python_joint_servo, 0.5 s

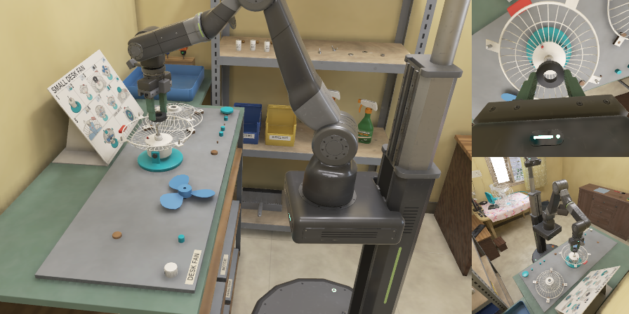R joints 15 38 72 0 70 -168, 572 -202 1035, -1 0 -100, -45 -89 1, 49. Torso joints 480. Base. Camera 338 989 1578, -1 -86 -51, -100 0 1
arm.servo_j([0.254, 0.661, 1.264, -0.007, 1.221, -2.928])
arm.gripper.move(0.049)
torso.move(0.480)
base.move(0.000, 0.000, 0.000)

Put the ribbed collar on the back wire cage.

arm.servo_j([0.251, 0.675, 1.258, -0.002, 1.206, -2.928])
arm.gripper.move(0.039)
